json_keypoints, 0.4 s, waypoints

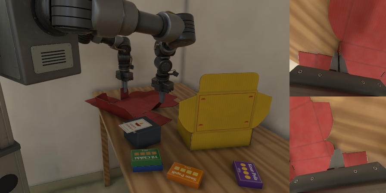R 628 -156 72, 18 12 -98, -9 -99 -13, 0. L 660 145 59, -1 1 -100, -8 -100 -1, 2. Base. Camera -267 -739 475, 74 58 -34, 62 -79 0
{"right": {"points": [606.1, -169.7, 189.2, 628.9, -145.8, 73.4, 627.2, -165.6, 70.8]}, "left": {"points": [660.3, 143.7, 178.8, 658.7, 134.2, 58.7, 660.5, 156.3, 59.0]}, "base": [0.0, 0.0, 0.000]}

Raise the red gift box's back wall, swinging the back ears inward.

{"right": {"points": [612.7, -107.1, 194.1, 635.1, -83.8, 78.1, 633.5, -103.6, 75.5]}, "left": {"points": [660.9, 143.1, 177.0, 659.3, 133.8, 57.0, 661.0, 153.7, 57.1]}, "base": [0.0, 0.0, 0.001]}
